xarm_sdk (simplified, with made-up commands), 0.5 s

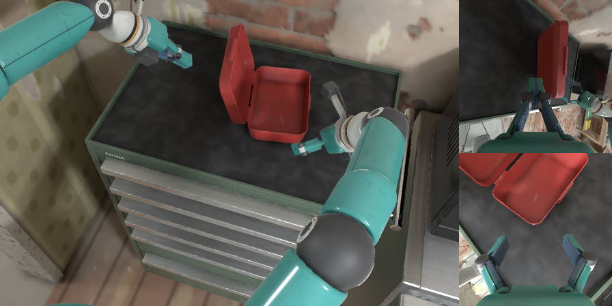R 667 -268 59, 37 48 -79, 76 -65 -4, 96. L 686 31 187, 46 -46 -76, 12 -81 57, 0. Camera 63 -279 828, 54 19 -82, 31 -95 -1
right.set_servo_cartesian([667.1, -268.2, 59.3, -177.4, -37.4, 48.0])
right.set_gripper_position(850)
left.set_servo_cartesian([686.4, 31.5, 187.2, 143.2, -18.3, 21.9])
left.set_gripper_position(0)

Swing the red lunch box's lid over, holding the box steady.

right.set_servo_cartesian([682.8, -253.0, 40.9, -180.3, -42.0, 55.4])
left.set_servo_cartesian([704.7, 21.6, 171.0, 137.8, -19.8, 25.9])
left.set_gripper_position(3)
